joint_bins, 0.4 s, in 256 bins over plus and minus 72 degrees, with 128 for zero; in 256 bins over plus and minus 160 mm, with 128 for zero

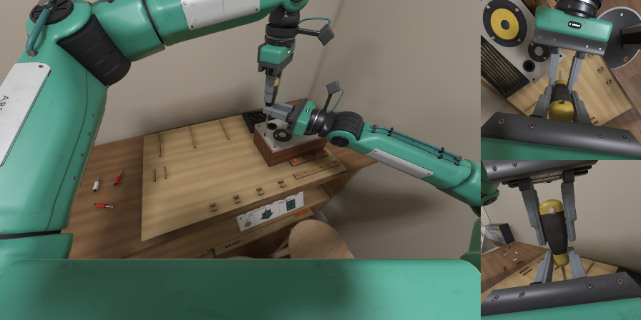R joints 61 60 -64 126 63 -9 16, 558 -90 267, 50 87 0, 87 -50 0, 26. L joints 110 4 -87 76 110 -100 -45, 559 -89 307, -3 1 -100, -87 49 3, 33. Torso joints 553. Base. Head 0 50. Camera 132 -2 539, 63 0 -77, 0 -100 0

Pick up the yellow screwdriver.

129 129 127 128 129 129 127 112 128 128 128 128 128 128 128 0 128 128 128 128 128 128
